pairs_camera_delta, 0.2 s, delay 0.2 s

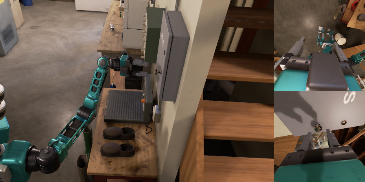R 40 -106 1153, 97 19 -14, 6 -78 -62, 48. L -818 -96 1141, -6 78 63, 100 6 3, 94. Camera 1464, 7 -78 -62

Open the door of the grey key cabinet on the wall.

R: position x=+38 y=+11 z=-3 rotation rx=+0.0 ry=-0.4 rz=-0.3 | L: position x=+0 y=+0 z=+0
